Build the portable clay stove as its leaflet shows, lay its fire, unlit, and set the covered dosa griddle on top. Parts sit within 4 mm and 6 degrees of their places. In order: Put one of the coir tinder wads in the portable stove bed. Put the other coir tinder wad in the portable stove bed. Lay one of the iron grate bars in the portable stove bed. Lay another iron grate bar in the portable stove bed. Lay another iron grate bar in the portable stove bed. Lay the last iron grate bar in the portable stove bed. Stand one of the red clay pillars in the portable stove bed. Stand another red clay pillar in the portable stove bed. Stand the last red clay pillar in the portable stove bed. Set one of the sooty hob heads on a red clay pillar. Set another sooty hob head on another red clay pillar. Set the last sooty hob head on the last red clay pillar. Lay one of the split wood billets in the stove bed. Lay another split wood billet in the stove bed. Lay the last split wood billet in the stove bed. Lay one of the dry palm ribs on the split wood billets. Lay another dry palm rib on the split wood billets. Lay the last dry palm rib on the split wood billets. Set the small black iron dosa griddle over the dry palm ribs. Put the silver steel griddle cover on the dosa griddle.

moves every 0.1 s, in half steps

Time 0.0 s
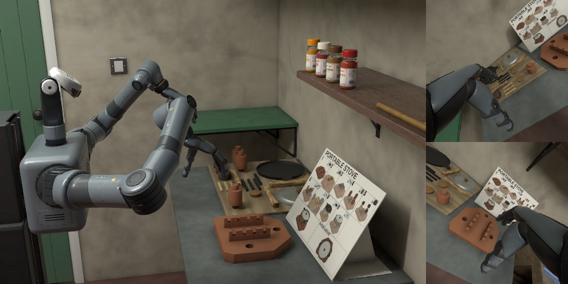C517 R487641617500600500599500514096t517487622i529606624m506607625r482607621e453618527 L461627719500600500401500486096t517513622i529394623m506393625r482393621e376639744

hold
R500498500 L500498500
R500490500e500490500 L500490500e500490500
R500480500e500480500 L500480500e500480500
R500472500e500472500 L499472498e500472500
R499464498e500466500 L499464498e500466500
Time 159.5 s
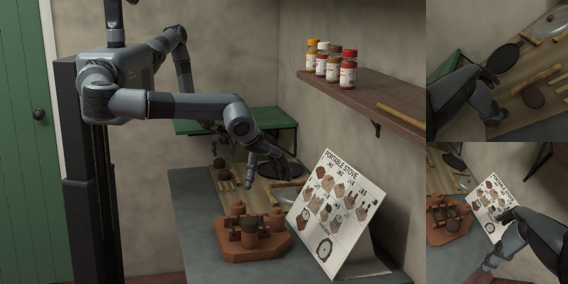C517 R530629570500600500580500560096t517487622i529606623m506607625r482607621e425568557 L503681780501600500403501475062t517493624i527415625m506414625r487460567e454553802

L480524598500492500500
L484536575500492500500
L490542547
L495536522
L500524504
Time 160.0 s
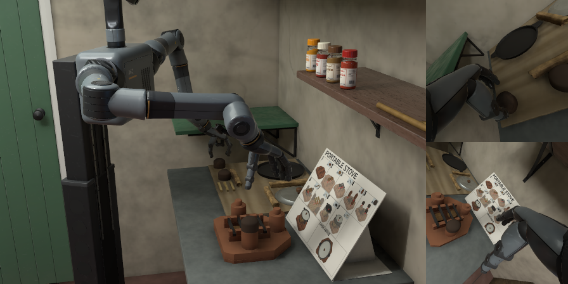C517 R530629570500600500580500560096t517487622i529606623m506607625r482607621e425568557 L499690798501600500405501470062t517493624i527415625m506414625r487460567e450559805

L502510499501500502500
hold
hold
hold
hold
L498502501t500502500i500497500m500497500
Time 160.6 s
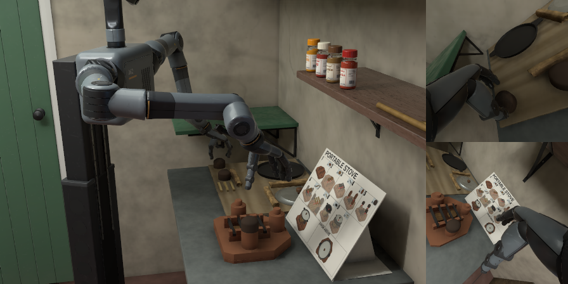C517 R530629570500600500580500560096t517487622i529606623m506607625r482607621e425568557 L499691798500600500405500470062t517493624i527415625m506414625r487460567e450561805

L497506502e506506498
L495510503500498500500t500502500e504508500
L497512502e497512502
L496520500
L497526502
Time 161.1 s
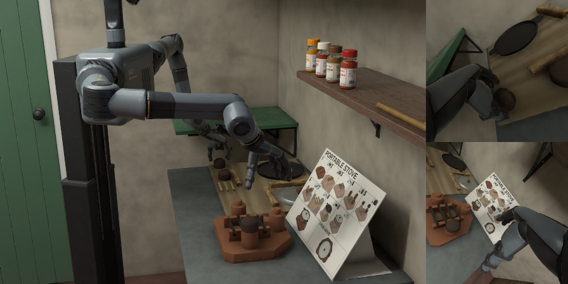C517 R531629570500600500580500560096t517487622i529606623m506607625r482607621e425568557 L498694798500600500405500469066t517495624i527412625m506412625r487460567e449564805

L498526501
L500524500
L500520500
L500516500
L500510500
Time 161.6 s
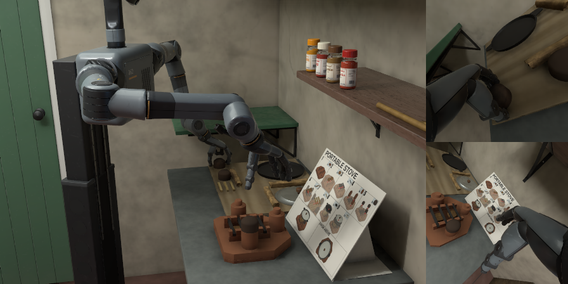C517 R530629570500600500580500560096t517487622i529606623m506607625r482607621e425568557 L498701798500600500405500469066t517495624i527412625m506412625r487460567e447571806

L500506500
hold
hold
hold
Lt500495500i500505500m500505500
hold
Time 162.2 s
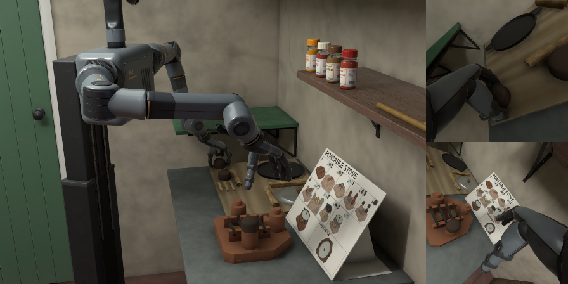C517 R530629570500600500580500560096t517487622i529606623m506607625r482607621e425568557 L498701798500600500405500469064t517494624i527413625m506413625r487460567e447572806

Lt500495500i500505500m500505500
Lt500496500i500505500m500505500
Lt500496500i500505500m500505500
Lt500496500i500505500m500505500
Lt500501500i500501500m500501500
Lt500492500i500503500m500504499r500500499
Lt501482498i499507499m500508498r500500497
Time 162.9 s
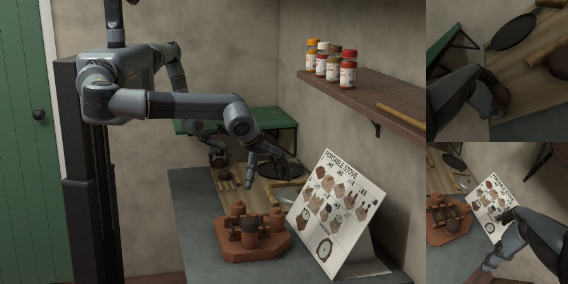C517 R530629570500600500580500560096t517487622i529606623m506607625r482607621e425568557 L498701798500600500405500469051t517488624i527421625m506420625r487460567e447572806

Lt502475496i499511499m500511497
Lt502477496i499511498m500511497r500500497
Lt502476495i499514498m500514497r500500497
Lr500500497
Li499513498r500500497
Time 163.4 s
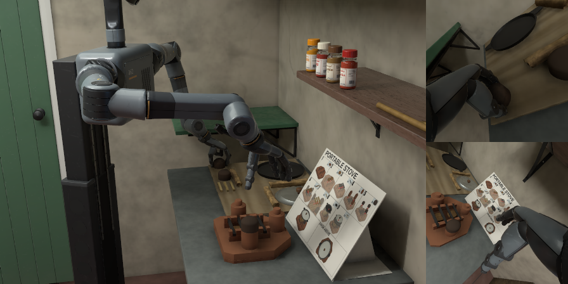C517 R530629570500600500580500560096t517487622i529606623m506607625r482607621e425568557 L498701798500600500405500469047t517486624i526422625m506421625r487460561e447572806

hold
L499488498r500499497
L500468496
L506448480
L514434455500504500500r500499499
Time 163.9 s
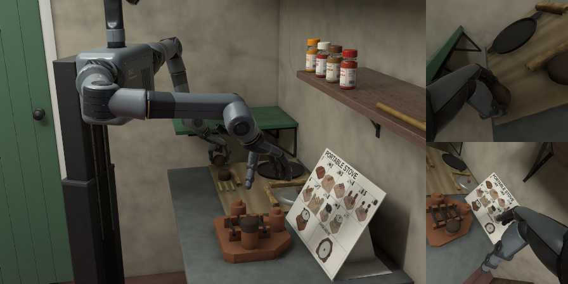C517 R530629570500600500580500560096t517487622i529606623m506607625r482607621e425568557 L498697798500600500405500469047t517486624i526422625m506422625r487459558e449565806

L519436430500506500500
L523450411500508500500
L527464402500510500500
L529476398500510500500
L528484396500512500500
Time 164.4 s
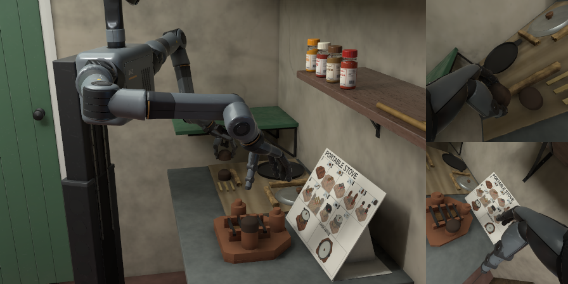C517 R530629570500600500580500560096t517487622i529606623m506607625r482607621e425568557 L506683773500600500403500477047t517486624i526422625m506422625r487458557e453559804

L529486393500512500500
L530486395500512500500
L530488395499514498500
L529488393499514498500
L527488394500514500500e525572484
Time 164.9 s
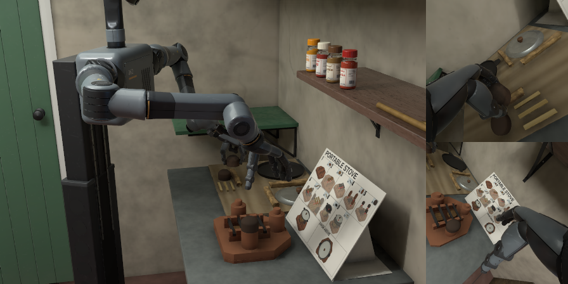C517 R530629570500600500580500560096t517487622i529606623m506607625r482607621e425568557 L514680744500600500401500489047t517486624i526422625m506422625r487458557e454577804

L528488396500514500500
L530488395500516500500
L530486395500516500500
L530486395499514498500
L528486396499514498500e547560448
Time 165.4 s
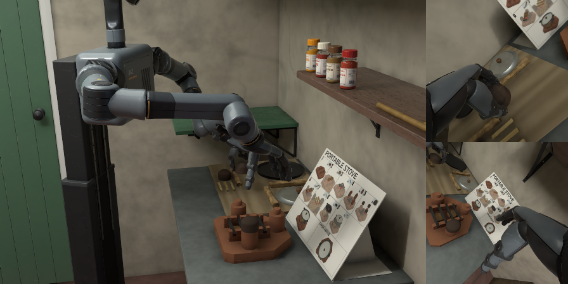C517 R531629570500600500580500560096t517487622i529606623m506607625r482607621e425568557 L521677718500600500400500502047t517486624i526422625m506422625r487458557e464597795

L527488394500516500500e553552442
L530486395500516500500e551548436
L530486395499514498500e550544430
L528488396499514498500e548536426
L528486396498514501500e547530422
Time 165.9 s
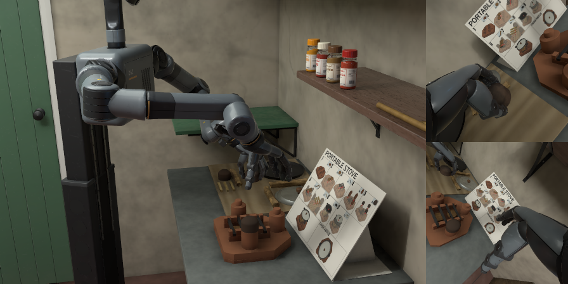C517 R531629570500600500580500560096t517487622i529606623m506607625r482607621e425568557 L530674687501600501401501517047t517486624i526422625m506422625r487458557e478610776

L528486396498514501500e545522418
L527486394499514498500e543516415
L529486393499512498500e541510412
L528488396499512498500
L529486398499512498500
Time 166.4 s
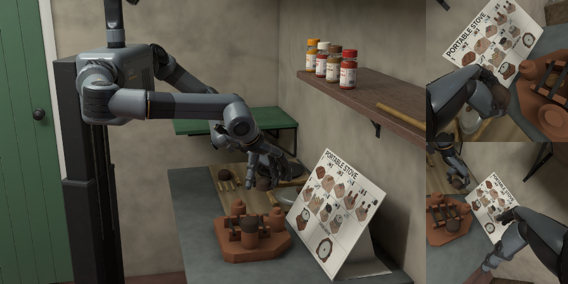C517 R531629570500600500580500560096t517487622i529606623m506607625r482607621e425568557 L538671661501600501404500528047t517486624i526422625m506422625r487458557e490614752

L527486402497510499500
L524488408497508499500
L522490419499506498500
L518498436499506498500e511486436
L513512454e505490452
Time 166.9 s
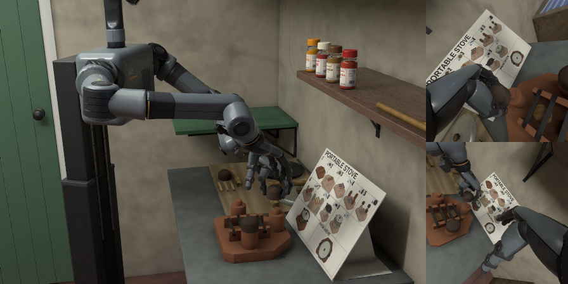C517 R531629570500600500580500560096t517487622i529606623m506607625r482607621e425568557 L545668635501600500407501536047t517486624i526422625m506422625r487458557e495612730

L510520475
L503522491
L500516500
L499508503500500500500
hold
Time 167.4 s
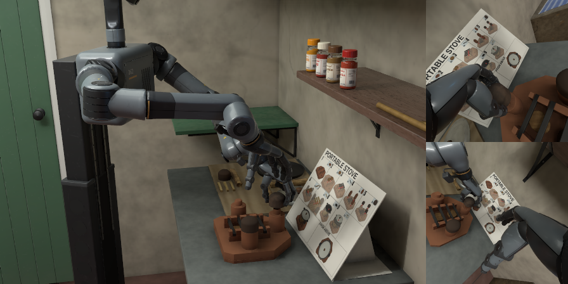C517 R530629570500600500580500560096t517487622i529606623m506607625r482607621e425568557 L546673630501600500407501537047t517486624i526422625m506422625r487458557e494612725

hold
L498498501
hold
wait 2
L500500500
L500506500
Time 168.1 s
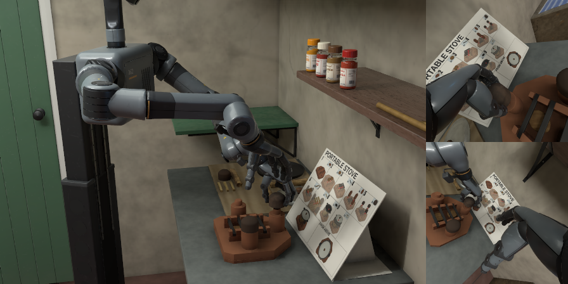C517 R531629570500600500580500560096t517487622i529606623m506607625r482607621e425568557 L546673630501600500407501537047t517486624i526422625m506422625r487458557e494612725

L497510499499502498500
L497508499
L498506501500500500500
L500506500
L500508500
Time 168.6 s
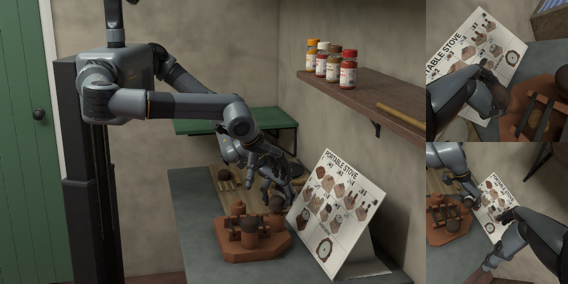C517 R530629570500600500580500560096t517487622i529606623m506607625r482607621e425568557 L546676630501600500407501538047t517486624i526422625m506422625r487458557e493613725

L500508500
L500508500
L498510501
L498510501
L500510500
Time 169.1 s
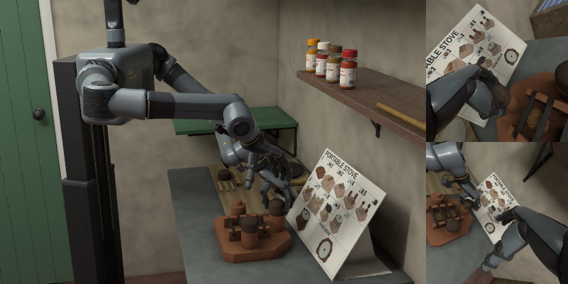C517 R530629570500600500580500560096t517487622i529606623m506607625r482607621e425568557 L546679630502600500407502538047t517486624i526422625m506422625r487458557e493614724

L500510500
L498508501
L498506501
L500504500
hold
hold
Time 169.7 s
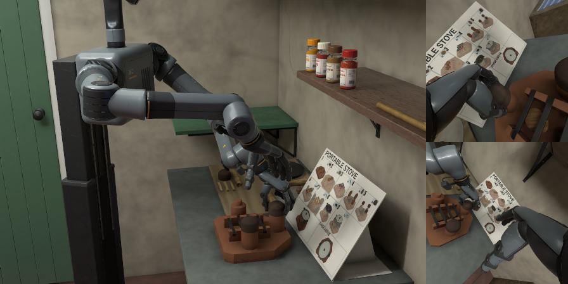C517 R530629570500600500580500560096t517487622i529606623m506607625r482607621e425568557 L546681630501600500407501538048t517486624i526422625m506421625r486457557e492615724

Lt501480497i499510499m500510498r500499499
Lt500492499i500504499m500504499r500500499
Lt500501500i500499500m500499500r500501500
Lt500501500i500499500m500499500r500501501
Lt500501500i500498500m500498500
Lt500502500i500498500m500498500
Lt500505500i500495500m500495500r500500501
Lm500495500r500501505
Lm500497500r500501505
Lt500501500r500501506
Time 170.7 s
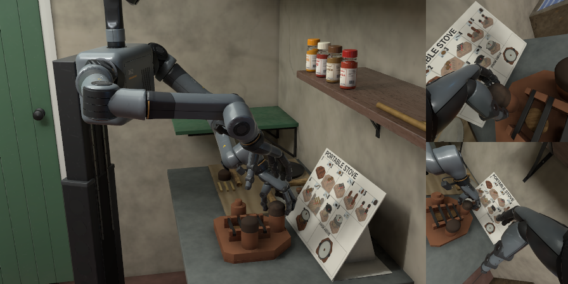C517 R530629570500600500580500560096t517487622i529606623m506607625r482607621e425568557 L546681630502600500407501538061t516492624i527415625m506415625r487459561e492615724

Li500499500r500501505
hold
Lt500499500r500500502
hold
L500498500
L500482500
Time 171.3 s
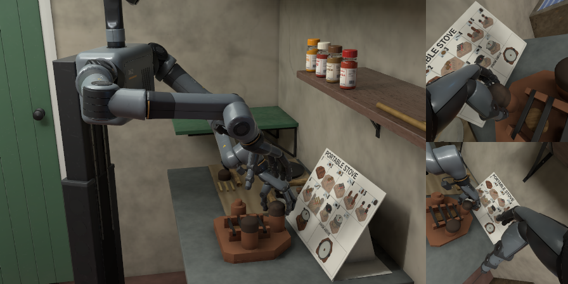C517 R530629570500600500580500560096t517487622i529606623m506607625r482607621e425568557 L546681630502600500407501538061t516492624i527415625m506415625r487460566e492615724

L499462503
L494444513500502500500
L491436530500504500500e519484547
L481462560500508500500e513488575
L474494586500512500500
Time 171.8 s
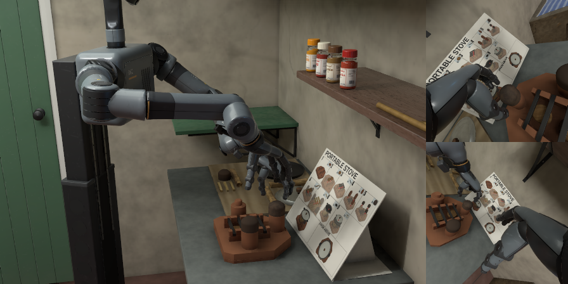C517 R530629569500600500580500560096t517487622i529606623m506607625r482607621e425568557 L544668637502600500409502541061t517492624i527415625m506415625r487460567e495612735

L470512601501516502500
L469514603501518502500
L468516602501518502500
L468518602501520502500e473472606
L468516602501522502500e470462601
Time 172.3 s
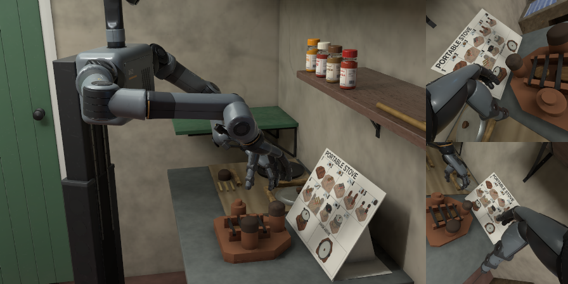C517 R530629570500600500580500561096t517487622i529606623m506607625r482607621e425568557 L535672664502600500417502555061t517492624i527415625m506415625r487460567e489609764

L468516602501522502500e466454594
L468516602500522500500e463448586
L468516602501522502500
L468516602501522502500
L469516599501522502500
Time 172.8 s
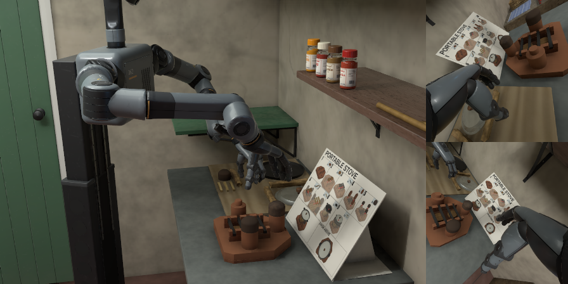C517 R530629570500600500580500560096t517487622i529606623m506607625r482607621e425568557 L527676689501600500428501570061t517492624i527415625m506415625r487460567e478595787

L469516599501524502500
L470514601501524502500
L470514601499522503500
L469516599499522503500
L468516602500520500500
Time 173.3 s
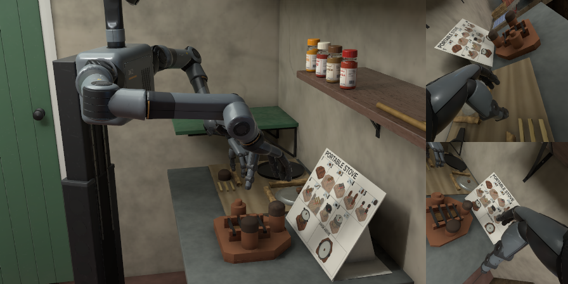C517 R530629570500600500580500560096t517487622i529606623m506607625r482607621e425568557 L517680719500600500447501585061t517492624i527415625m506415625r487460567e468577799

L468516602500520500500
L468516602501520502500
L469516599501518502500
L468516597501516502500
L469516596501516502500
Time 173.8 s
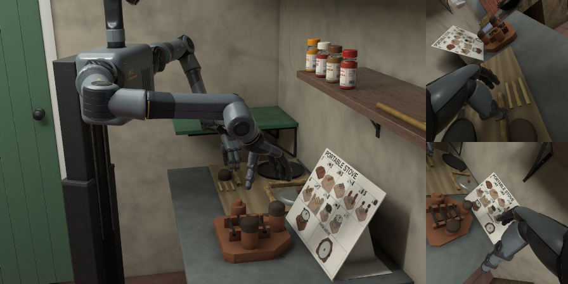C517 R530629570500600500580500560096t517487622i529606623m506607625r482607621e425568557 L509684747500600500463500593061t517492624i527415625m506415625r487460567e461565802

L474520581500512500500
L480526561500508500500
L488528534
L496526512
L498516501
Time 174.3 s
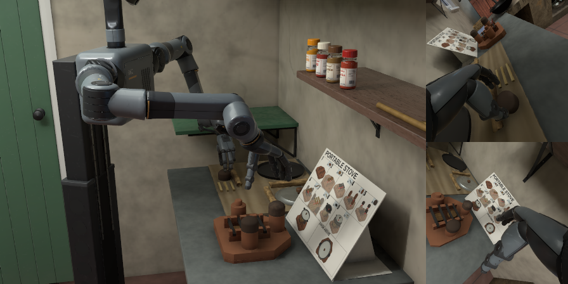C517 R530629570500600500580500560096t517487622i529606623m506607625r482607621e425568557 L504690760500600499469501595061t517492624i527415625m506415625r487460567e460567803

hold
hold
hold
hold
hold
L501502502t500503500i500497500m500497500
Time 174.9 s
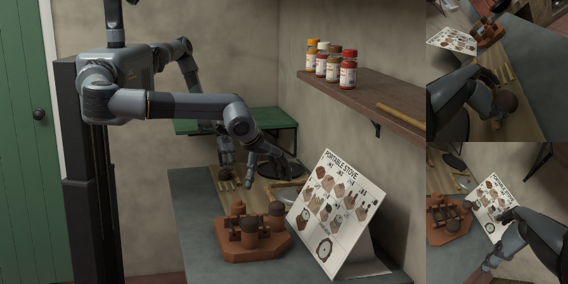C517 R530629570500600500580500560096t517487622i529606623m506607625r482607621e425568557 L504691760500600500469500595061t517492624i527415625m506415625r487460567e460567803

L499504503
L498508504
L497512507
L499520506
L499526503
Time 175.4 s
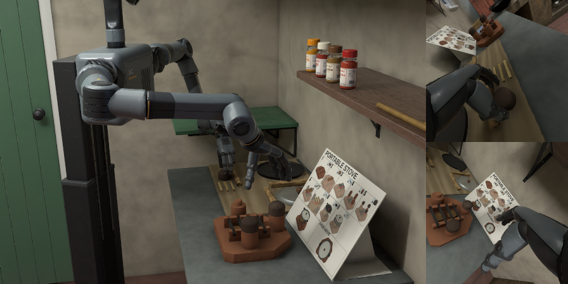C517 R530629570500600500580500560096t517487622i529606623m506607625r482607621e425568557 L504694762500600500469500595066t516495624i527412625m506412625r487460567e460570803

L500528500
L499526498
L500520500
L500514500
L500508500
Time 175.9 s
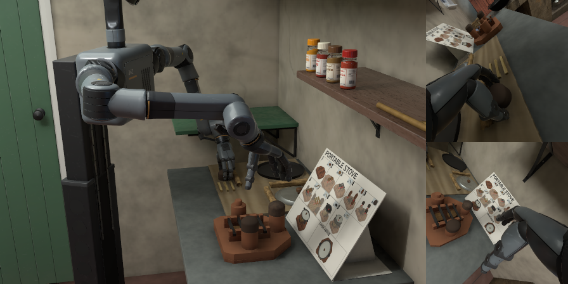C517 R530629570500600500580500560096t517487622i529606623m506607625r482607621e425568557 L504700762500600500469500595066t516495624i527412625m506412625r487460567e460576802

L499506498
hold
hold
hold
Lt500495500i500505500m500505500
hold
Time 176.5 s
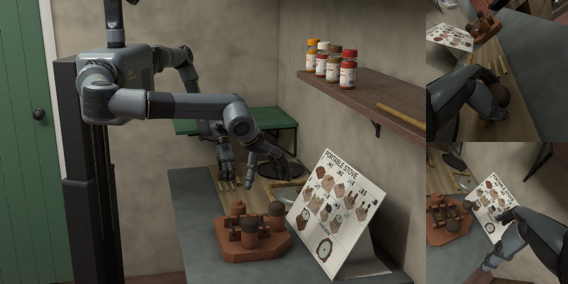C517 R530629570500600500580500560096t517487622i529606623m506607625r482607621e425568557 L504701762500600500469500595062t516492624i527414625m506414625r487460567e460577802

Lt500495500i500505500m500505500
Lt500496500i500505500m500505500
Lt500496500i500505500m500505500
Lt500496500i500505500m500505500
Lt500496500i500505500m500500499
Lt501492500i500503500m500504499r500500499
Lt501483498i500507499m500508498r500500497
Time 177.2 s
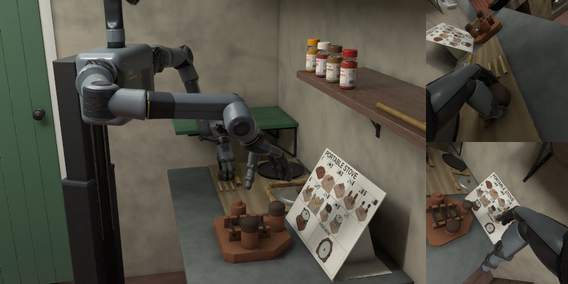C517 R530629570500600500580500560096t517487622i529606623m506607625r482607621e425568557 L504701762500600500469500595050t517487624i526421625m506420624r487460566e460577802

Lt502476495i499511498m500512497
Lr500500497
Lt502476495i499513498m500514497r500500497
Lr500500497
Lr500500497
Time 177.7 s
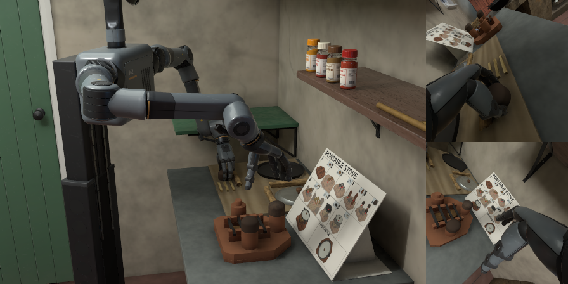C517 R530629570500600500580500560096t517487622i529606623m506607625r482607621e425568557 L504701762500600500469500595047t517486623i526422625m506422624r487460561e460577802

hold
L500488500m500513497r500499497
L501468497
L502448482500498500500
L502434456500496500500r500499499
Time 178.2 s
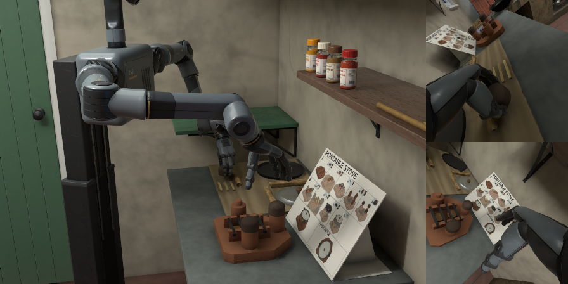C517 R531629570500600500580500560096t517487622i529606623m506607625r482607621e425568557 L504693759500600500468500595047t517486623i526422625m506422625r487459558e460571803

L505432430500494500500
L507444412500490500500
L509458399500486500500
L509468396500486500500
L508474395498486501500
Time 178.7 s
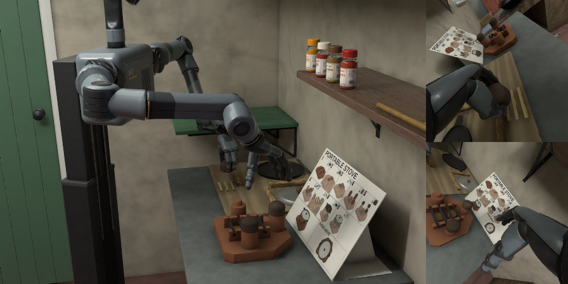C517 R530629570500600500580500560096t517487622i529606623m506607625r482607621e425568557 L506681733500600500458500591047t517486623i526422625m506422625r487458557e460567803

L510480394497484499500
L510480391499482498500
L510480394500482500500
L509480392500482500500e521582474
L509482392499482498500e524588463
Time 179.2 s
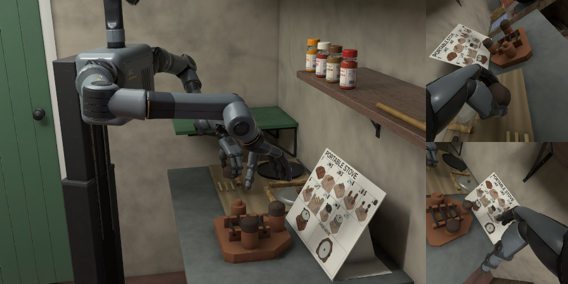C517 R530629570500600500580500560096t517487622i529606623m506607625r482607621e425568557 L509677707499600500445500583047t517486623i526422625m506422625r487458557e463587799

L510480394499482498500e526590452
L510480394500482500500e528592441
L509482392500482500500e533588429
L509482392499482498500e533580419
L507480393499484498500
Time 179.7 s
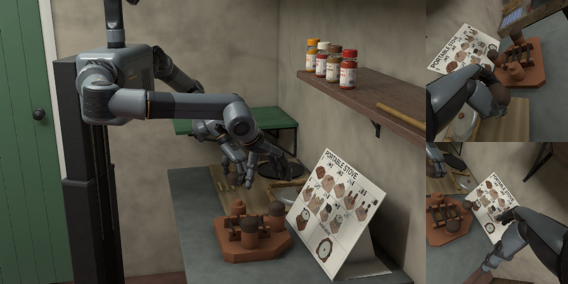C517 R531629570500600500580500560096t517487622i529606623m506607625r482607621e425568557 L512671674500600500430500572047t517486623i526422625m506422625r487458557e472611781

L507480397500486500500
L507482405500488500500
L505486416499492498500
L504496433499494498500
L503508453500494500500
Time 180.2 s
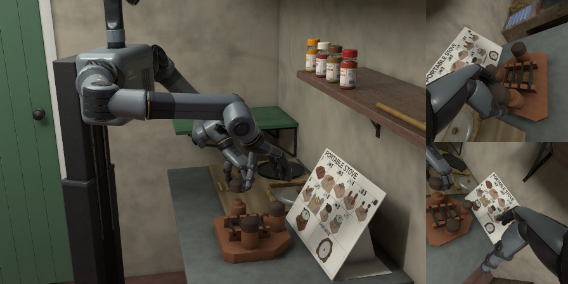C517 R530629569500600500580500560096t517487622i529606623m506607625r482607621e425568557 L514669651500600500424500565047t517486623i526422625m506422625r487458557e479622758

L502516470
L502520489
L500516500
hold
L498500501
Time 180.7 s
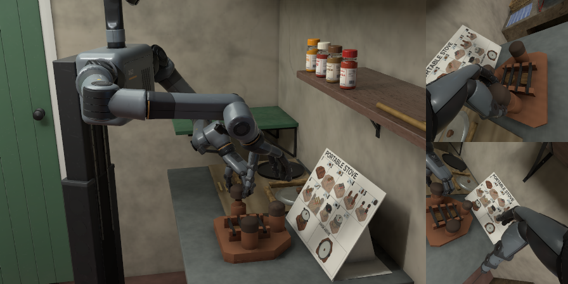C517 R531629570500600500580500560096t517487622i529606623m506607625r482607621e425568557 L514672649500600500423500564047t517486623i526422625m506422625r487458557e478624754

hold
hold
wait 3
L500502500
L500506500
L499508498501500497500
